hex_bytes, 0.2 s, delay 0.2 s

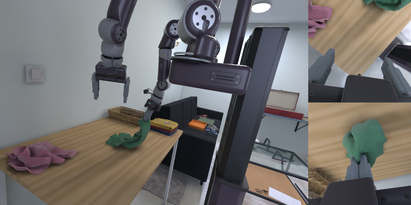R -8 266 835, -30 94 14, -49 -3 -87, 5. L -146 110 545, -4 94 34, 99 0 11, 94. Base. Camera 463, 3 19 98, 99 -14 0

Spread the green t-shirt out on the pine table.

93F7D9988824881812F2A7FC7FB801800800800000800800800
